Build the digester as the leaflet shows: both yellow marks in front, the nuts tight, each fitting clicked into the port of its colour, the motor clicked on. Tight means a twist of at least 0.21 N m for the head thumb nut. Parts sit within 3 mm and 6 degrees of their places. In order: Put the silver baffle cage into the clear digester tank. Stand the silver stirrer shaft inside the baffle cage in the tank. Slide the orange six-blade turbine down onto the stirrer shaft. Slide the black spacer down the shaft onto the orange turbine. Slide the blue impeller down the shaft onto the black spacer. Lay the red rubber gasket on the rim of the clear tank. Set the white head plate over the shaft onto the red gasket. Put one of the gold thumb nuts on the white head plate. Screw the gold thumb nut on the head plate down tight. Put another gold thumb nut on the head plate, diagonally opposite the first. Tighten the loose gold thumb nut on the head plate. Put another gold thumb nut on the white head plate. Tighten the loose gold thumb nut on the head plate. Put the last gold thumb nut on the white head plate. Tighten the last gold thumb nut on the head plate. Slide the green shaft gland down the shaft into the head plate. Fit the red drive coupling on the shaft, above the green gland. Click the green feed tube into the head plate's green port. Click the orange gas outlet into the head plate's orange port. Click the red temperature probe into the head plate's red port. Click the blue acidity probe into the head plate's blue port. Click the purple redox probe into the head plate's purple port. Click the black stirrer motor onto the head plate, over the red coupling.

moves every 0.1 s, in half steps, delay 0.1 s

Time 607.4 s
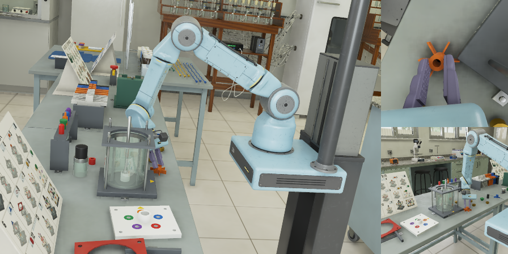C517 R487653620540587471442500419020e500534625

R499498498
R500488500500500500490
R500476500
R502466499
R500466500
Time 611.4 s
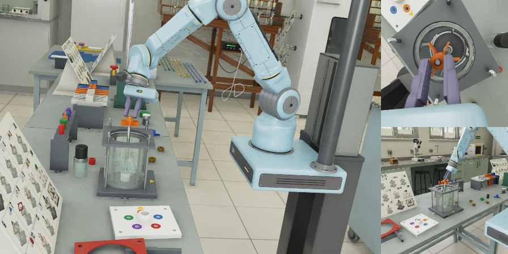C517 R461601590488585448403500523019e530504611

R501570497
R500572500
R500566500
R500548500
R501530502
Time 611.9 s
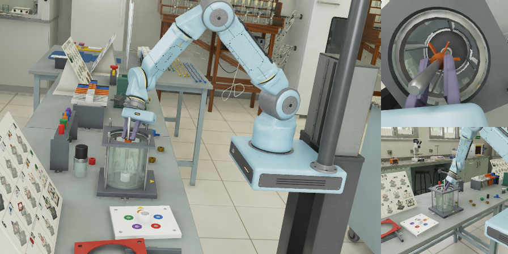C517 R461620589488585448403501524019e521514608

R501514502
hold
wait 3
R499500498
hold
hold
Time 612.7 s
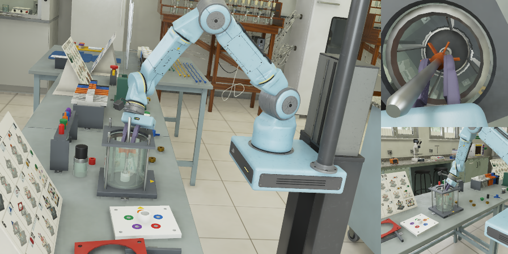C517 R461622589488585448403500524019e519516607

hold
R500500500500500500511
hold
hold
hold
R500492500
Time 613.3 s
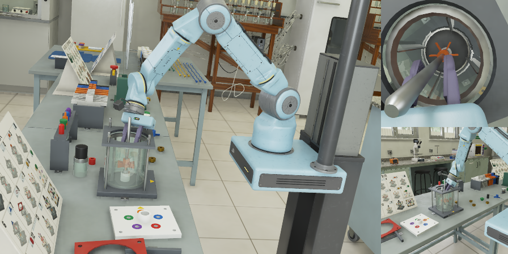C517 R461622589488585448403500524030e519516607

R497480499
R496456500
R498426501
R501408502
R502404504
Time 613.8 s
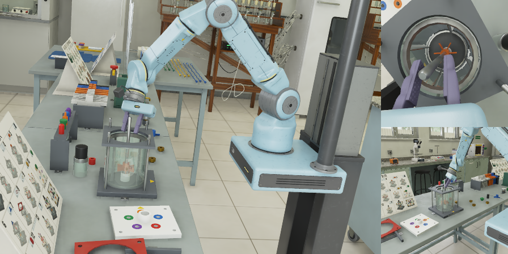C517 R460610589488585448403500523030e524511608

R500422509
R501454522500496500500
R502490543500490500508
R501518574500484500500
R502536598500480500500
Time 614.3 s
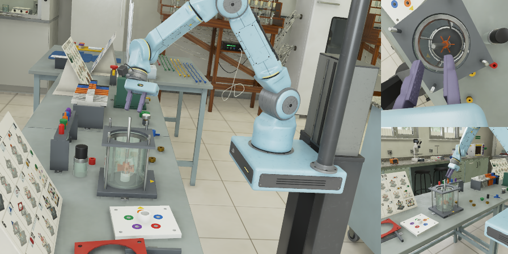C517 R461597597490585448402500518033e531503614

R499546613502476499500
R499550617502474499500
R499550617502474499500
R501552616502474499500
R499554617502474499500e448546564
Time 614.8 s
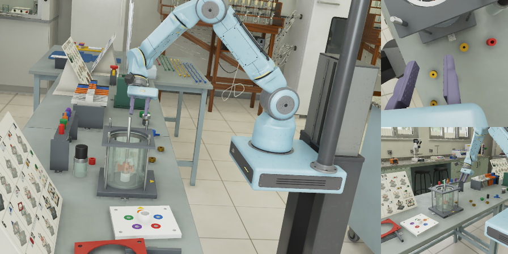C517 R461609628502585448400500495038e518510630

R499552617500476500500e451550565
R499552617500476500500
R499552617503476501500
R499554617503474501500
R498552615502474499500
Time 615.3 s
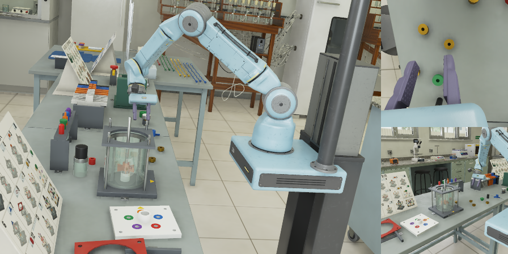C517 R462624661514586451404500472038e506524649

R499554617502476499500
R499552617501476502500
R499550613501476502500
R498542591502480499500
R499530564502486499500
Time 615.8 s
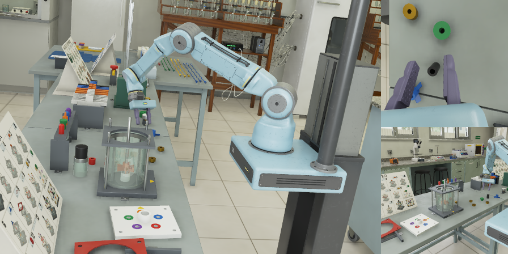C517 R462638692525586456413500450038e500543671

R499516536
R500506513501498502500
hold
hold
hold
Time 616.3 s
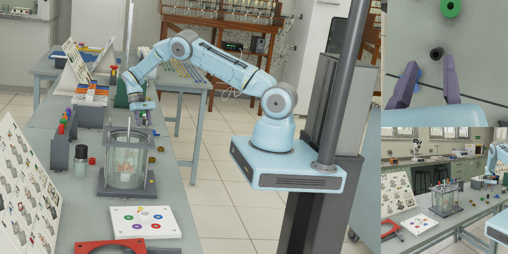C517 R462641699527587458416500446038e499550677

R501516502
R503534501
R505546497
R508546494
R513536494
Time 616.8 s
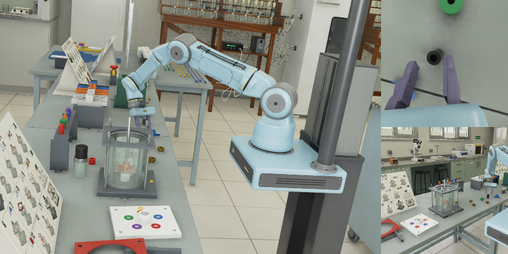C517 R463649699527587458416500446038e498554678

R511522495
R505508497
hold
hold
R500500500500500500474
hold
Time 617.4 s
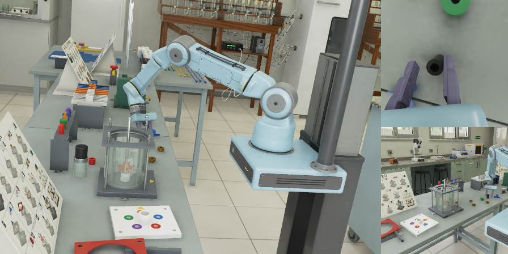C517 R465653698527587458416500446038e498556678

hold
hold
hold
hold
R500498500
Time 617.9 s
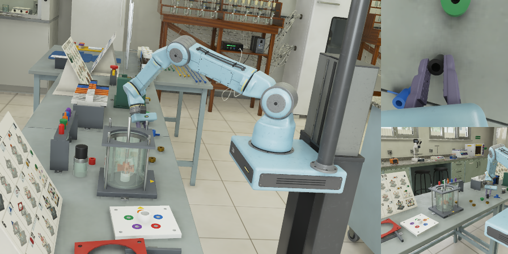C517 R465653698527587458416500446019e498556678

R501488502500500500490
R503476501
R502466499
R500464500
R500478500
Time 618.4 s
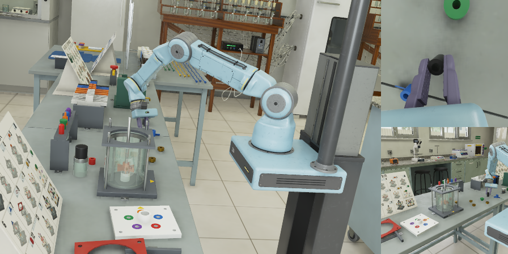C517 R465647698527587458416500446019e499552677

hold
hold
hold
hold
R500492485500502500500
R498482463500504500500
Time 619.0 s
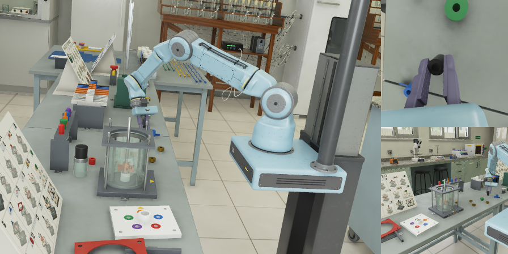C517 R465645698527587458416500446019e499550677

R496464434500508500500
R495452409499512498500e504442432
R495444394500514500500
R494442388500514500500
R495442390499514498500
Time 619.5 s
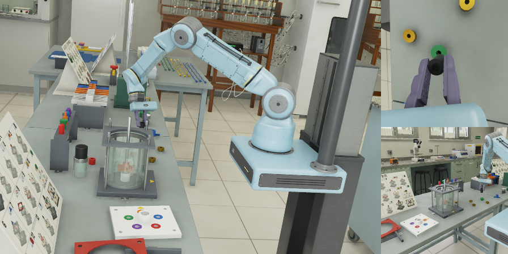C517 R463634675522587455411500455019e500537663

R495444390499514498500
R494442388500514500500
R495442390500514500500
R496442392498514501500
R494442388498514501500
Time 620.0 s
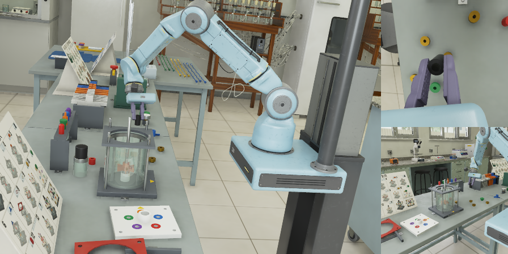C517 R461618645517586453406500467019e507521643

R495442390500512500500
R493444391499512498500
R493444391499514498500
R493444391498514501500
R495444394498514501500
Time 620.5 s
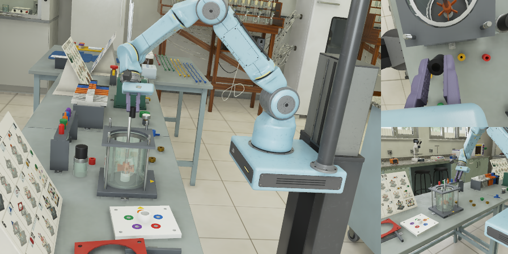C517 R459602614511586451402501480019e518511626

R497448402500512500500
R497460427500510500500
R496476453
R498490481498502501500
R499498494
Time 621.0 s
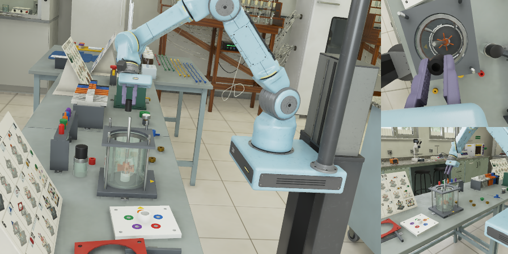C517 R458591594507586450401501488019e526506616

hold
hold
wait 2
R506502489
R513506476
R513512472503500501500
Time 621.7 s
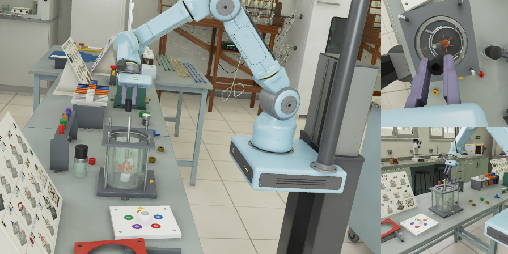C517 R459592593506586449401500488019e526506615

R511516477
R508516488
R503518497e495508489
R500526500
R498534501
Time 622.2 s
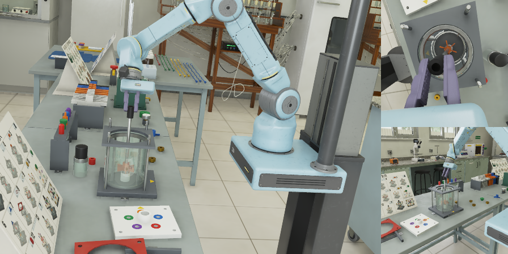C517 R461596588506587450401500489019e527507612

R499544503
R501554502
R500560500
R500566500
R500566500
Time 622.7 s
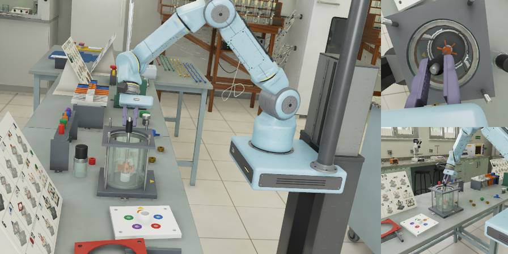C517 R461609588506586450401500488019e521512610

R500558500
R500544500
R500530500
R501514502
R501504502
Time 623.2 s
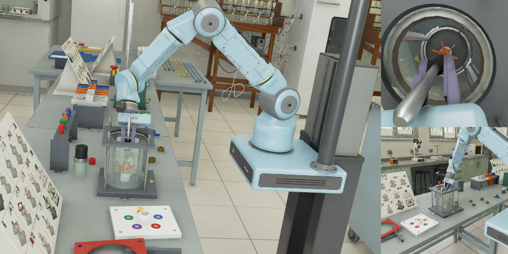C517 R461623588506586450401500489019e515519609

hold
hold
R500500500500500500510
hold
hold
hold
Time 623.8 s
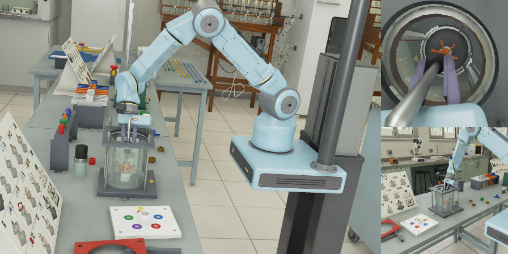C517 R461623588506586450401500489027e514519609

R497492499
R496482500
R496458500
R497430499
R500408500
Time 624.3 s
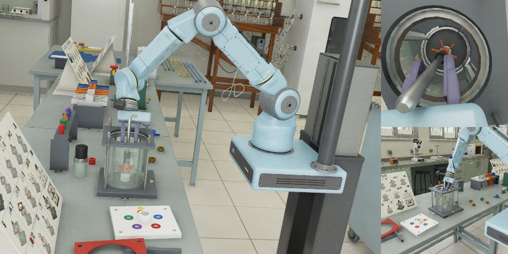C517 R460619588506586450401500489029e516517610

R502402499
R500416500
R499442503500498500500
R501474522499494498500
R504500551499486498500
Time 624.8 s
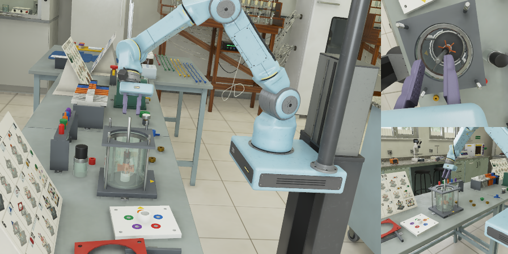C517 R460596588506587450401500488029e526507612

R507520581500480500510
R510534601500474500500
R511542614500472500500
R510544617500472500500e460524552
R510546617500472500500
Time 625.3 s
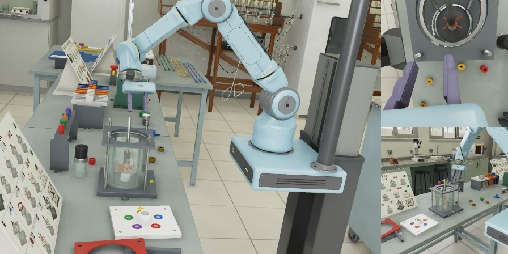C517 R463602611516587452405500469039e520509624

R509546615500472500500
R511546618502472499500
R510546617502472499500
R509546615500472500500
R508546617500472500500
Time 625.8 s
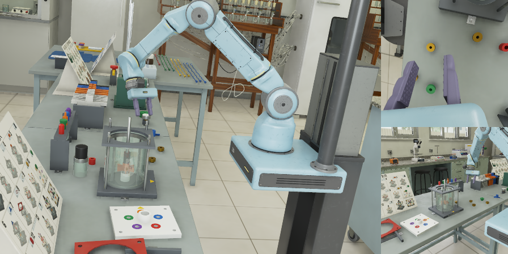C517 R466614643528587458417500445039e510517641

R510546617500472500500
R508548617502472499500
R508546617502472499500
R509544615500472500500
R509546619500472500500
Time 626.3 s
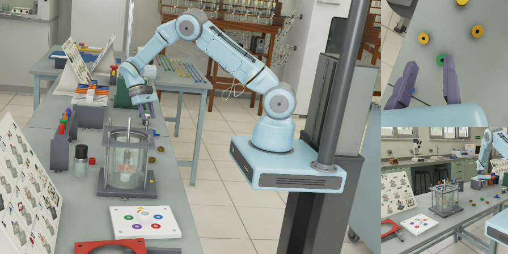C517 R469627676538586467435500424039e503530659

R507548620502472499500
R507546614502472499500
R507542609501474502500
R507536591501478502500
R504526562500486500500
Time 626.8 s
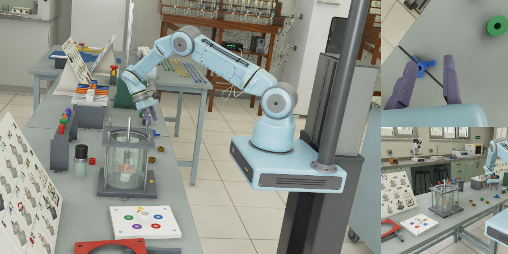C517 R472640708545586478457500410039e501547678

R500514533500492500500
hold
hold
R500500500503500501500
R500500500
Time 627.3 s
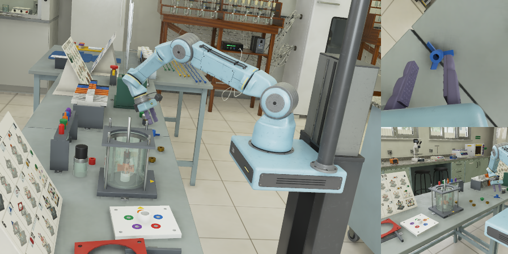C517 R473643717547586481464499407039e501553683

hold
R496506502
R494520505
R496532506
R504538505
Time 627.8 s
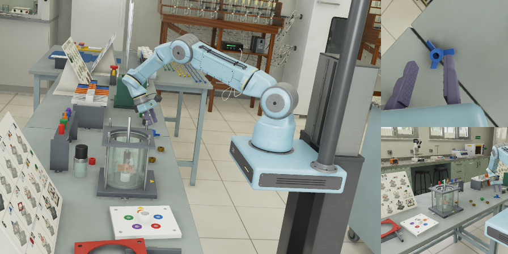C517 R472645717547587482464500407039e500555683

R510536502
R511524504
R508512503
hold
R500502500
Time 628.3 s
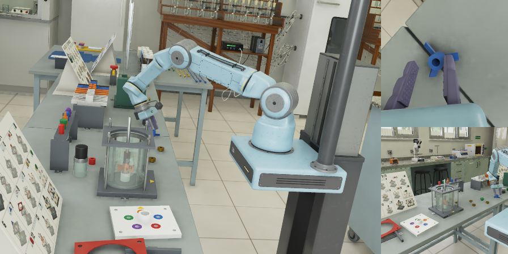C517 R474653718546587482464500407039e500559685

R500500500500500500474
hold
hold
hold
hold
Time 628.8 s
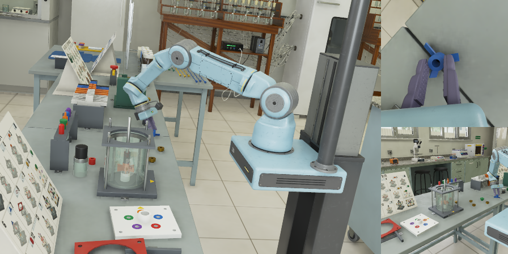C517 R474653718546587482464500407021e500560685

hold
R500498500
R500488500500500500490
R501476502
R501466502
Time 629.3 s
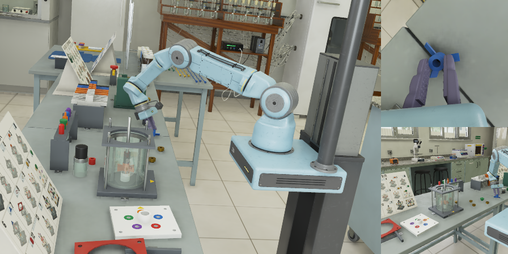C517 R474652718546587482464500407021e500559684

R500466500
R499478498
hold
hold
hold
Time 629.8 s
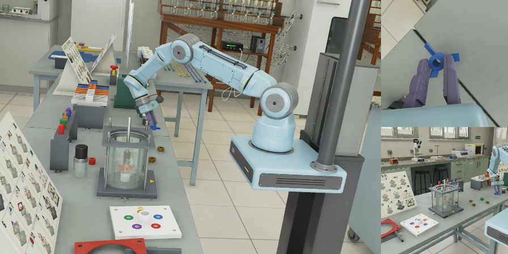C517 R474646718546587482464500407020e501554684

R500486491500496500500
R502470477500490500500e498468472
R503456446500480500500
R501448418500472500500
R502444400500466500500
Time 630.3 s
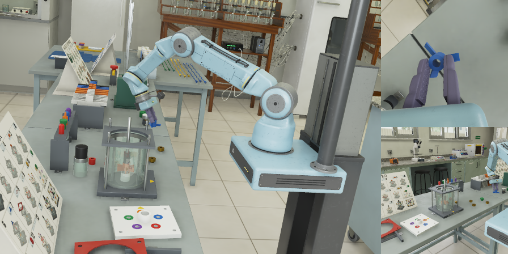C517 R474639710548587487474500403020e501547677

R505446392499464498500
R505450392499464498500
R503450393499464498500
R502450391500464500500
R501452389500464500500
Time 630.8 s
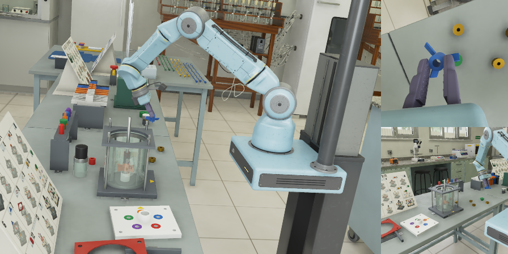C517 R475624681550587504508500400020e505527655

R504454390500464500500
R504454390499464498500
R502452391499464498500
R500452392500464500500
R501452389500464500500
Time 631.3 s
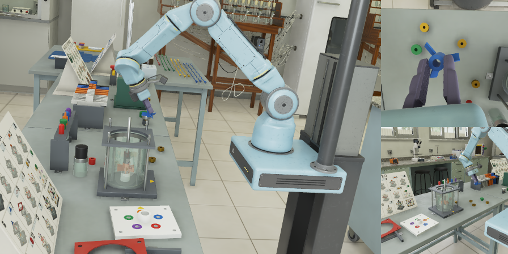C517 R475611650545587521542500409020e513514635

R501454389500464500500
R499454388500464500500
R499452388499464498500
R500452390499464498500
R501454387500462500500
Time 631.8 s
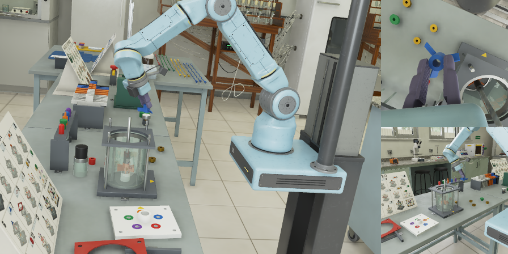C517 R475598619536587535570500429020e522508620

R501460387500462500500
R500464385500462500500
R499476388500462500500
R499492399500464500500
R500512434500476500500
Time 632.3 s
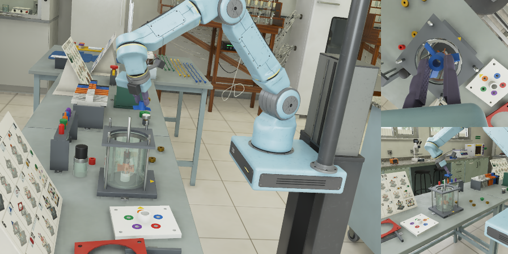C517 R474588588521587545591500458020e527509605

R499524470500486500500
R498518492
hold
hold
hold
hold
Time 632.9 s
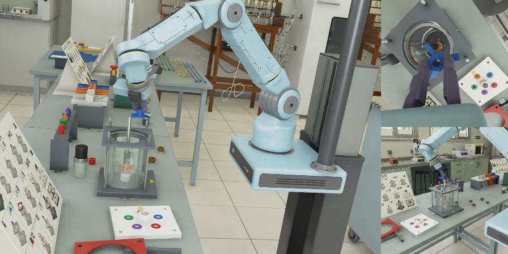C517 R474592582516587547594500467020e527512600

hold
R487502510
R474504521
R465506529
R463508530
R474512521
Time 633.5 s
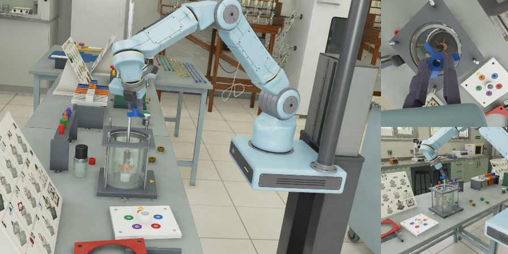C517 R470592586517587547594500467020e524514601

R489518510
R498524501
R500528500
R501538502
R501548502
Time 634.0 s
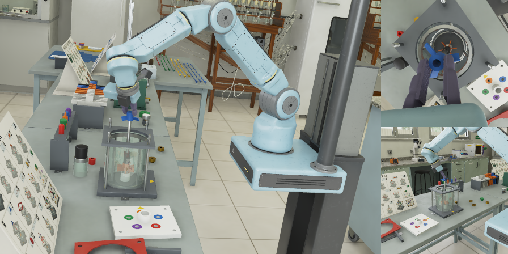C517 R466598589516587547594500467020e521517602

R498562501
R500572500
R500574500
R500568500
R500552500
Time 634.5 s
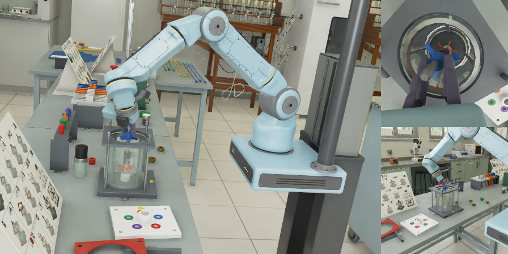C517 R466615589517587547594500467020e515524600

R502534499
R502516499
hold
hold
hold
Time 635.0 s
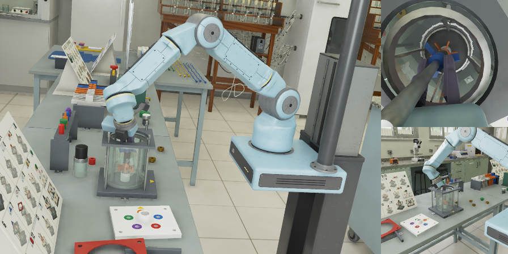C517 R466624589517587547594500467020e513528598

R498498501500500500510
hold
R500500500
hold
R502494499
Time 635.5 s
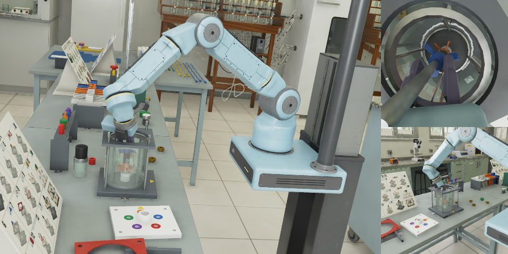C517 R466623589516587547594500467031e513528598

R504482498
R504456498
R502426499
R500406500
R500402500
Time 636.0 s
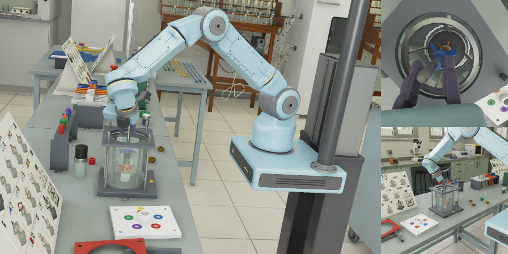C517 R467611589516587547594500467031e516523600

R499418498500496500500
R500446496499492498500
R498480477499480498500
R494510445497460499500
R494532415495442498500
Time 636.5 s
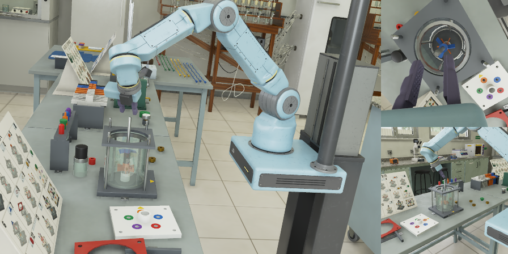C517 R466596585511587547598500479031e522515601

R493546395492428497500
R493554384492422497500
R493556380492422497500
R493558380493422494500
R493558380495420494500
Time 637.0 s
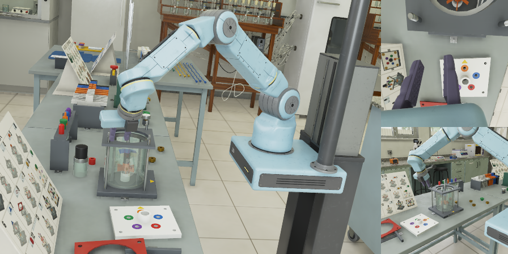C517 R464609555483590539589497546031e522523590

R495558379495420494500
R495558379494422492500
R497558380496422491500
R497560380498422492500
R499558384498426492500
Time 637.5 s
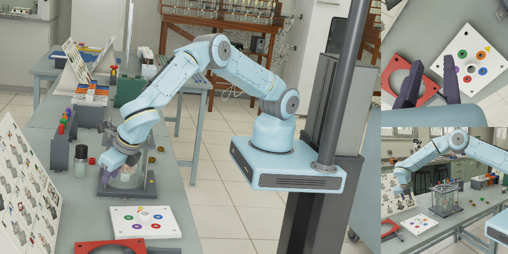C517 R462625522469594517534495594031e519540577

R498552391501430493500
R497544409502440495500
R499534432500456496500
R499520459498472496500
R498508481
